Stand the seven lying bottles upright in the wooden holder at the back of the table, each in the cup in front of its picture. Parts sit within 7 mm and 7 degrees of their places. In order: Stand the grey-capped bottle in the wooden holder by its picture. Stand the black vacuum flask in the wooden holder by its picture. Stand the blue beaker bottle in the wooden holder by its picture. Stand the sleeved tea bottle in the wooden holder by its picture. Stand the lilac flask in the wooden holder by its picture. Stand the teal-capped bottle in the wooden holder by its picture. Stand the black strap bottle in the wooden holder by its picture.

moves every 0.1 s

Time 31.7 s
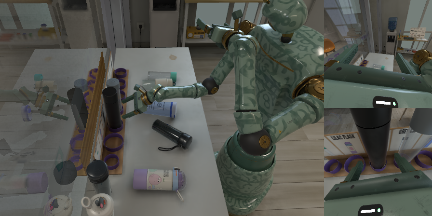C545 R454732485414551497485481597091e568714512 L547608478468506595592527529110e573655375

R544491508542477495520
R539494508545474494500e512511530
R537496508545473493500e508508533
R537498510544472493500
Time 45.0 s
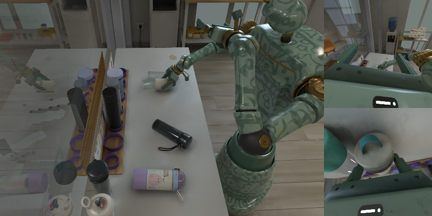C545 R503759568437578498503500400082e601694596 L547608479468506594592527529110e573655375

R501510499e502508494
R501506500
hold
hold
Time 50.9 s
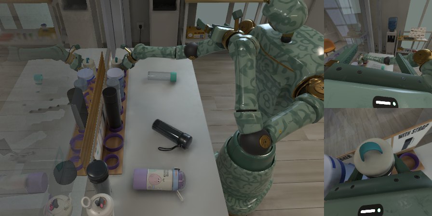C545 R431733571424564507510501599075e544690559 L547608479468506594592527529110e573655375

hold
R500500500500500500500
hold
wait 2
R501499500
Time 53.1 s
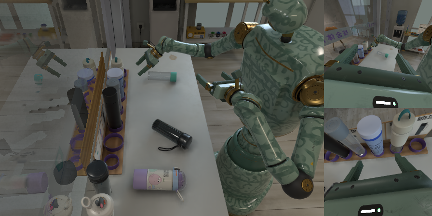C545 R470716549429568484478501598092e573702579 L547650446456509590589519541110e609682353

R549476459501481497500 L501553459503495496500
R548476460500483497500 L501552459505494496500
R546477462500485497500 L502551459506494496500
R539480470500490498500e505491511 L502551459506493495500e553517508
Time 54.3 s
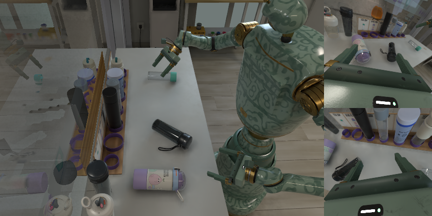C545 R496703529438571467455501589092e579696589 L553712390415527546545491589110e669686355

L504520475495483488500e474419456
L503515480496486489500e461423463
L504515476495485489500e471447480
L506518471493483486500e486473492
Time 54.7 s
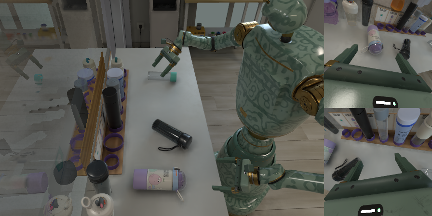C545 R496704529438572468455501589092e579696589 L554719381413543524523492597110e658659342

L507518474495484485500
L507518478496485484500
L507516478497485484500
L508518476498484481500
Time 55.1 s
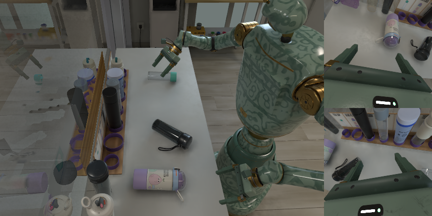C545 R496704529438571468455501589092e579696589 L557726371422563503500495600110e656657341

L510522471499480476500
L512524469500478473500
L512521473502480475500
L510517479503484479500
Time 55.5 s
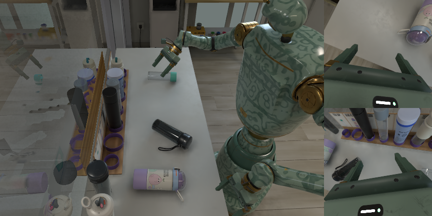C545 R496704529438571468455501589092e579696589 L562735359451586486470499595110e653664341

L506509489502491487500
L502503497
hold
hold
B500500499
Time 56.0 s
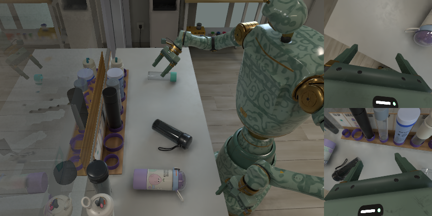C545 R496704529438571468455501589092e579696589 L562737357459590485465500594110e651668342

B502499490
B506498474
B510496458
B513495445
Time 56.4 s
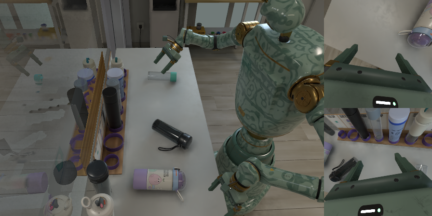C545 R497703538436571472461501592092e585696593 L552737363458590488472500596110e639668342

B514494436
B515494432
B515494432
B513495439
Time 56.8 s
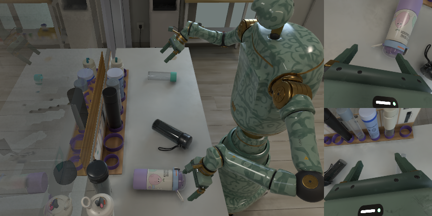C545 R505704566432571485480501598092e601696602 L524737383456590496491500600110e605668345

B511495449
B509496462
B505498479
hold
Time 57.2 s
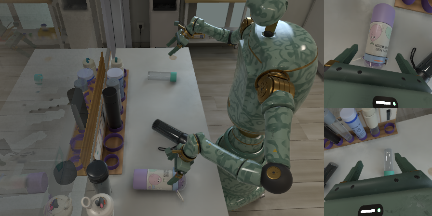C545 R511704581430571493491501600092e612696606 L510737397456590501502500600110e585668350

hold
hold
hold
hold
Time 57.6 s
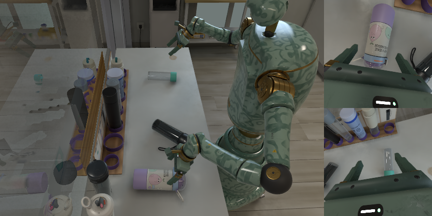C545 R512704581430571493491501600092e612696606 L509737397456590501503500600110e586668350

hold
hold
L494510500
L487521501500500499500
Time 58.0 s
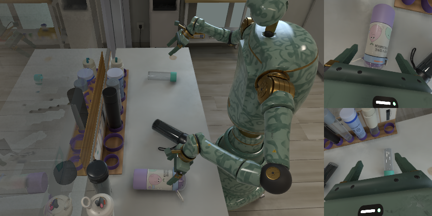C545 R512703581430571493491501600092e612696606 L508739397456590501503500600110e585670351

L485530501
L488534500
L493531500500500500500
L498525501
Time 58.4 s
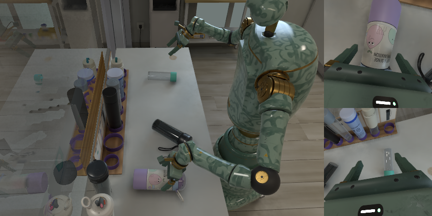C545 R512704581430572493491501600092e612696606 L503752397457590501503500600110e583681356

L500519500
L500514499
L500507500
L501502500
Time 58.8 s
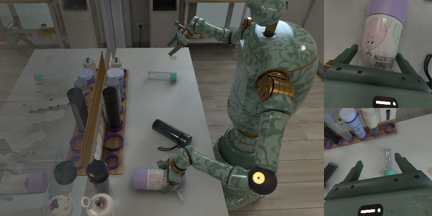C545 R512704581430571493491501600092e612696606 L503758397457590501503500600110e583684358

hold
L500499500500500500460
L500499500500500500460
L500500500500500500460
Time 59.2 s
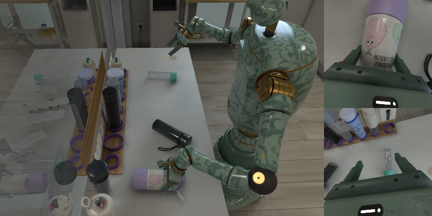C545 R512704581430571493491501600092e612696606 L503758397457590501503500600084e583684358

L500500500500500500490
L500500500500500500490
L500500500500500500490
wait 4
L499484500
L496468501502498500500
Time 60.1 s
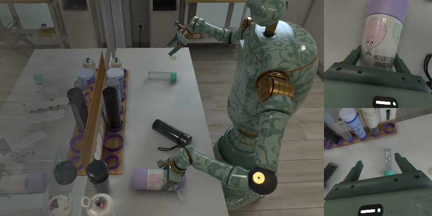C545 R512704581430572493491501600092e612696606 L503757397458591501503500600084e582683357

L488452505507490503500
L483445510513482505500
L479449515520475507500
L475458518526470507500
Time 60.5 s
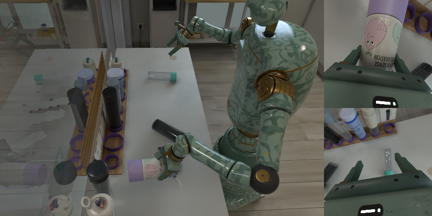C545 R512704581430571493491501600092e612696606 L496736401451587506479481596084e581677355

L475467521529469506500
L475471522531470505500e495517510
L474475525533471503500
L474479526534473501500
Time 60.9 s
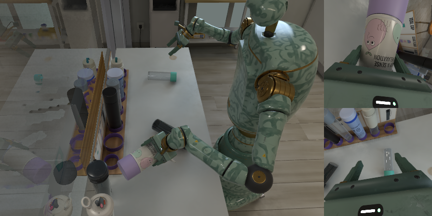C545 R512704581430572493491501600092e612696606 L485724410440578519444442560084e578684359

L474482528535474499500
L475484529536475497500
L475486529536477495500
L475488530537479493500
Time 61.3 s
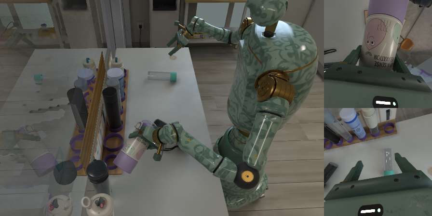C545 R512704581430572493491501600092e612696606 L474717422433566534430429499084e573694368

L476491530538480491500
L476493531538481489500e487523535
L475495531538483487500e485520537
L474497532537485485500e482515537
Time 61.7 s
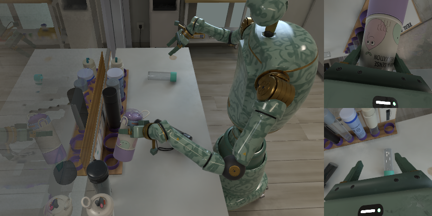C545 R512703581430571493491501600092e612696606 L463715435431553549428458445084e566703382

L469501535534488485500e476509541
L464505537528491486500
L466508532517494491500
L472510524507497496500
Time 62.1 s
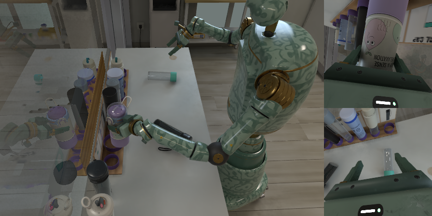C545 R512704581430572493491501600092e612696606 L448717450433544560433499426084e555704399

L484506512
hold
hold
hold
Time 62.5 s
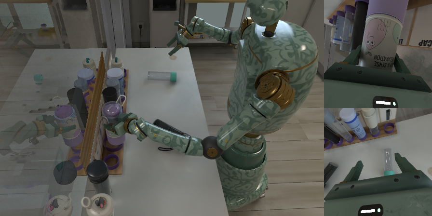C545 R512704581430571493491501600092e612696606 L444719453433543560434501425084e551703404

hold
hold
L494501502501500501500
L488504505
L487508506
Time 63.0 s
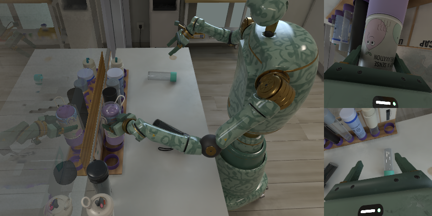C545 R512704581430571493491501600092e612696606 L441720454432542560434501425084e549702406

L490513504
L495513502
L499511499
L501511499
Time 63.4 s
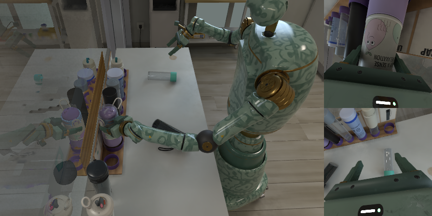C545 R512704581430572493491501600092e612696606 L438726455432542560434500425084e547701410

L501514500
L501513500
L501510499
L501508499
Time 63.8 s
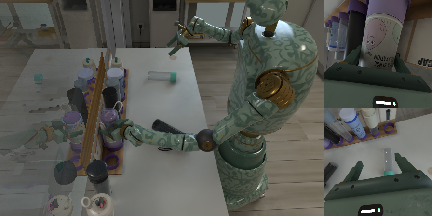C545 R512704581430572493491501600092e612696606 L438731455432542560434501425084e547701411

L500505500
hold
L501500500
hold
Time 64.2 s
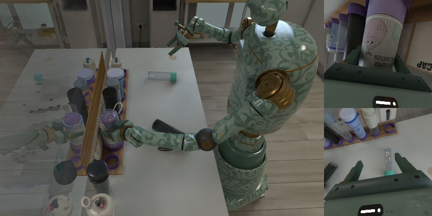C545 R512704581430571493491501600092e612696606 L438733455432542560434500425084e547701412

hold
L501500500500500499520
hold
L500500500500500500500
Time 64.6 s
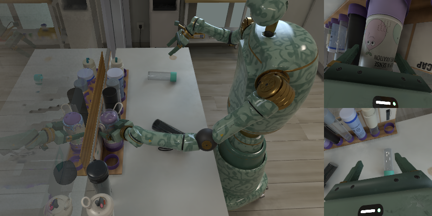C545 R512704581430571493491501600092e612696606 L438733455433543560434501425104e547701412

hold
hold
hold
L511495490
L524491481499500501500
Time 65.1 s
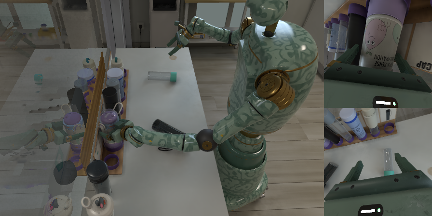C545 R512704581430572493491501600092e612696606 L440732454432543560434501425104e549702410

L540489479491502506500
L550488485482504512500e545522462
L550492500472507517500e542519476
L542497513463510520500e532516493
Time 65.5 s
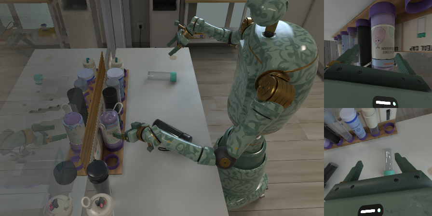C545 R512703581430571493491501600092e612696606 L458729448428547552432472432104e566711396

L534500521458512520500
L530503525456512519483
L528504526455513516500
L526504527455514513500
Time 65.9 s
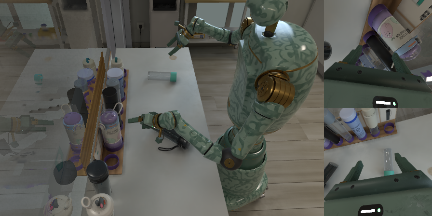C545 R512704581430571493491501600092e612696606 L471730458423555532438425479087e572715399

L525504527455516509500
L524505528455517506500
L525506529455518503500
L525506529455519501500
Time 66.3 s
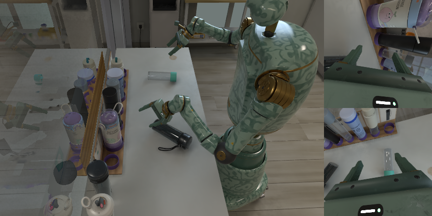C545 R512704581430572493491501600092e612696606 L482732470423563512448428546087e567715408

L525505529456520498500
L526505530457520495500
L530506534460520493500
L534506536466519492500
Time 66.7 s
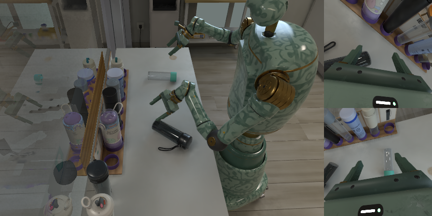C545 R512704581430572493491501600092e612696606 L493734484428569492467476591087e562714424

L533504532478513493500
L528502525489506496500
L517501514496502498500
hold
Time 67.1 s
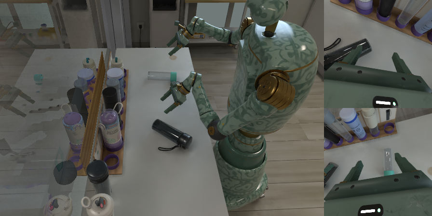C545 R512704581430571493491501600092e612696606 L504735495432572486479500598087e565715437

hold
hold
hold
hold
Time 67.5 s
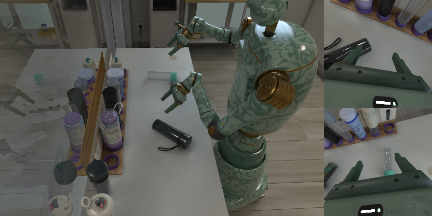C545 R512704581430571493491501600092e612696606 L504736495432572486479499598087e565715437

B500495497
B501487491
B501478485
B501470479
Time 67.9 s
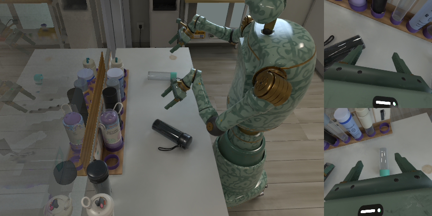C545 R515704591430572495494501600092e615696611 L505736505432572488482499598087e564715443

B501463474
B501457470
B501452468
B501449466
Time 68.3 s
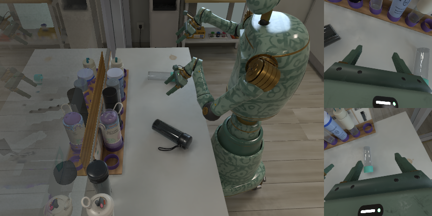C545 R527704620430571502503501600092e627696630 L509736535431572494491499600087e562715466

B501449465
B501449464
B501451466
B501456469
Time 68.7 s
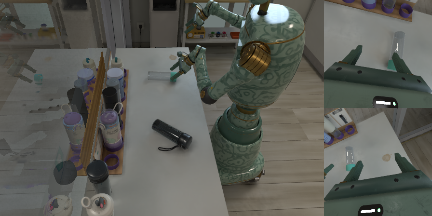C545 R544704651431571509514501599092e645696650 L517736568431572501501499600087e563715494

B501462474
B501468478
B501475483
B500484489
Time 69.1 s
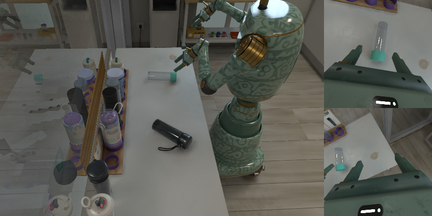C545 R555704668431571513520501598092e657696662 L523736587431572505507500600087e565715513

hold
hold
hold
hold
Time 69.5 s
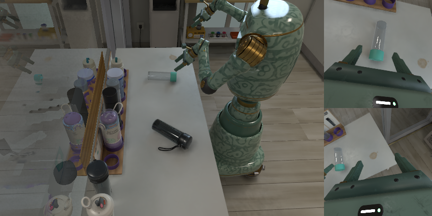C545 R555704668431571513520501598092e658696664 L523736587431572506507499600087e565715515

hold
hold
hold
hold
hold
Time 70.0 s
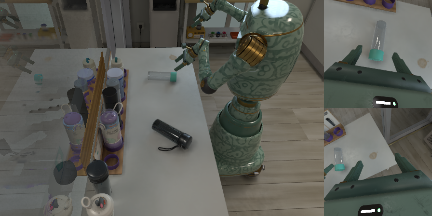C545 R555704668431571513520501598092e658696664 L524736587431572506507499600087e565715515

L494512502
L487527504
L484539505499499500500
L487545504
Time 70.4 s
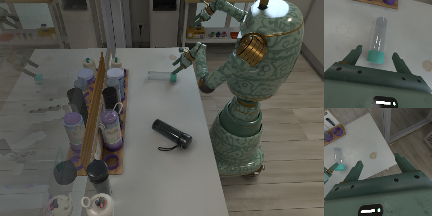C545 R555704668431571513520501598092e658696664 L519746589431572504506500600087e562713515

L493540502
L497532500
L500524500
L501517500
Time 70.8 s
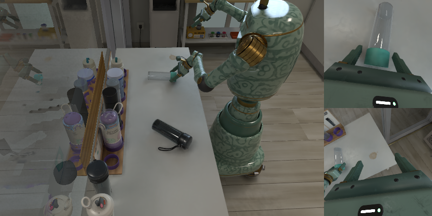C545 R555704668431571513520501598092e658696664 L517760589431572504506500600087e561713515

L501509500
L500503500
hold
L501500500500500500460
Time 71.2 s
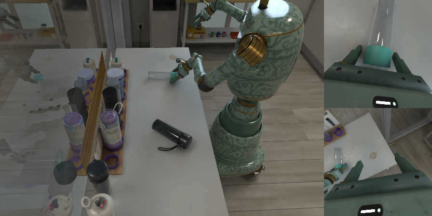C545 R555704668431571513520501598092e658696664 L517763589431572504506500600087e561713516

L501499500500500500460
L500499500500500500460
L500499500500500500490
L500499500500500500490
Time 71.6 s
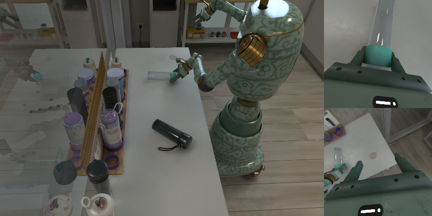C545 R555704668431571513520501598092e658696664 L517763590431572504506500600063e561713516

L500500500500500500490
hold
hold
L501499499
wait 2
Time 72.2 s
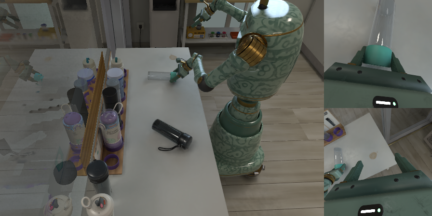C545 R555704668431571513520501598092e658696664 L517763589431572504506500600063e561713516

hold
L497485497
L493471491
L486463476
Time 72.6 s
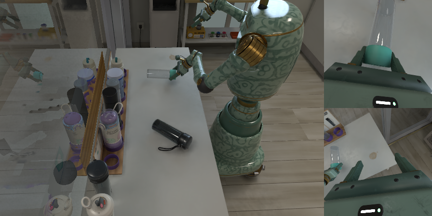C545 R555704668431571513520501598092e658696664 L515755587431573505507500600063e560713513

L480462462e485501464
L475466451
L474471446
L476476444500499500500
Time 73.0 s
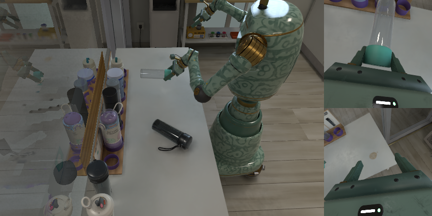C545 R555704668431571513520501598092e658696664 L506741566431572505507499600063e554713495

L476479443501497500500
L476481441506493500500
L477483442511488499500
L478484443517482499500
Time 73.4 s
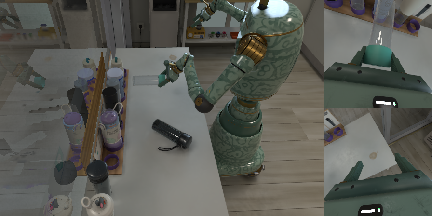C545 R555704668431571513520501598092e658696664 L496734541432573505494487599063e553709473

L480485446521477498500
L482486450525473498500
L482488453526472498500
L483489454527471498500
